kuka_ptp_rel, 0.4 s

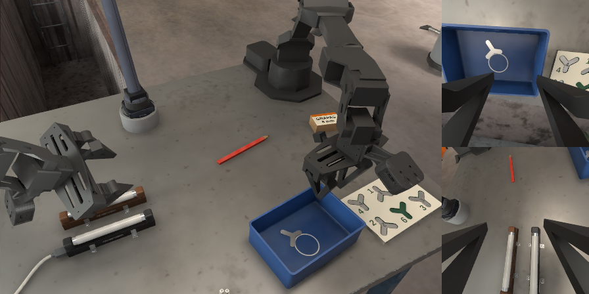R joints 32 4 109 50 66 106, 313 -142 168, -24 68 -70, 96 4 -29, 66. L joints 33 39 51 1 89 34, 510 173 126, 2 -3 -100, -2 100 -3, 50. Camera 740 -198 598, -62 38 -69, 52 85 0

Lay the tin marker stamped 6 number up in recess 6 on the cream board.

L: PTP_REL {A1 3.16, A2 4.38, A3 -8.91, A4 -0.66, A5 3.31, A6 3.23}
